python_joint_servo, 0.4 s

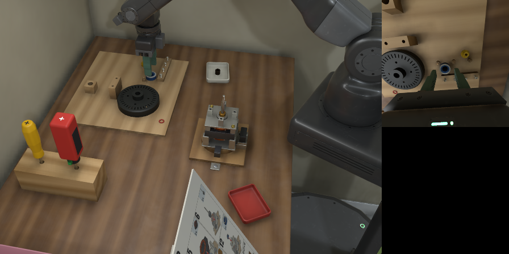R joints -18 59 73 0 48 -7, 630 114 851, 0 0 -100, 42 -91 0, 44. Torso joints 508. Camera -86 896 1633, 42 -58 -70, -81 -59 1
arm.servo_j([-0.310, 1.026, 1.278, 0.001, 0.837, -0.126])
arm.gripper.move(0.044)
torso.move(0.508)

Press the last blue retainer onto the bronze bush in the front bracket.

arm.servo_j([-0.311, 1.061, 1.275, 0.000, 0.804, -0.124])
